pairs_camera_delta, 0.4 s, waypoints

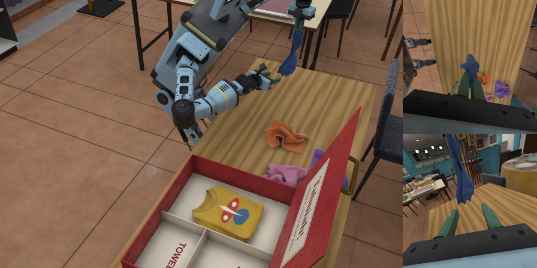R 339 -271 1803, 73 -25 63, 65 52 -55, 53. L 449 -481 1771, 0 74 67, 76 43 -48, 6. Base. Camera 2056, 0 -74 -67

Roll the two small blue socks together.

R: position x=+0 y=+0 z=-1 | L: position x=+0 y=+0 z=-1 rotation rx=+0.0 ry=+0.1 rz=-0.1 grip=-1 | base forward=+0 left=+21 turn_left=+0.0
